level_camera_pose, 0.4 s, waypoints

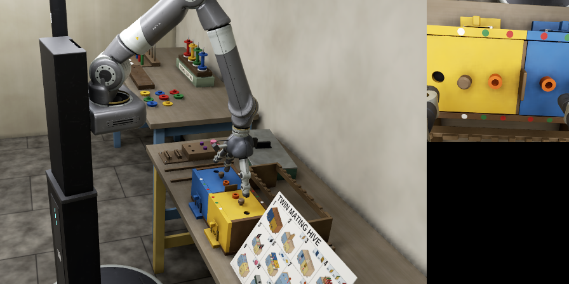R 136 870 1499, 0 100 0, -35 0 94, 151, tips 0 -87 178, 30 125 157, 0 88 179, -30 125 156. Base. Camera 1083, 3 44 90, 100 -6 0
R534717625500600500465500594151t500500500i500500500m500500500r500500500 B500500500

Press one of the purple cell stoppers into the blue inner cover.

R534717627500600500465500594143t500504498m500492499
